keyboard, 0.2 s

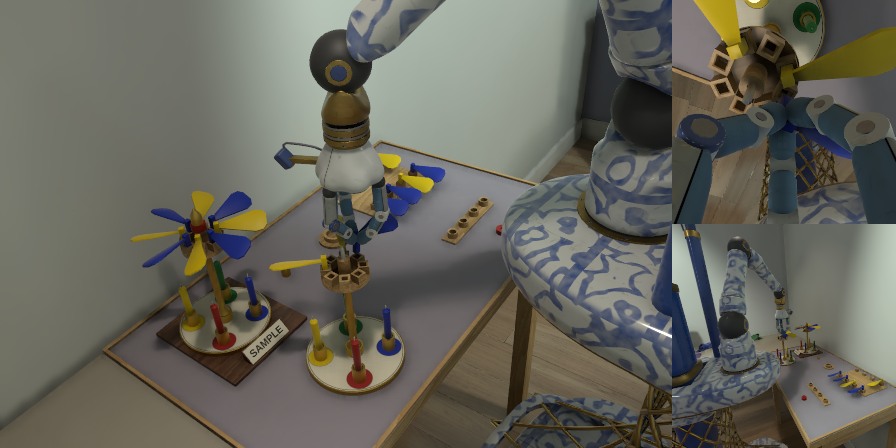R -28 529 700, -2 100 -2, 71 3 70, 2, tips 0 -6 146, 9 5 147, -9 4 147. Base. Camera 761, -6 59 81, 99 10 0

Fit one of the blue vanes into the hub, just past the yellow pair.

> a1 f3 x2
